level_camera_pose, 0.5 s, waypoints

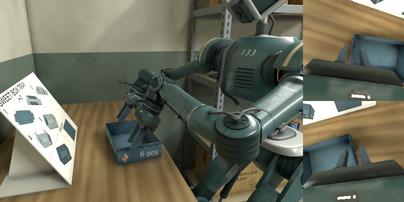R -131 335 876, -54 82 -19, -30 2 95, 34. L -61 336 654, -47 88 -11, -27 -2 96, 34. Base. Camera 410, 0 29 96, 100 0 0
R467584469446582481470502595034 L485584413453588489473498596034 B500500500

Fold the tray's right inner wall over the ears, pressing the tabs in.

R477566478456587476467509594066 L498566411454589497476491597066
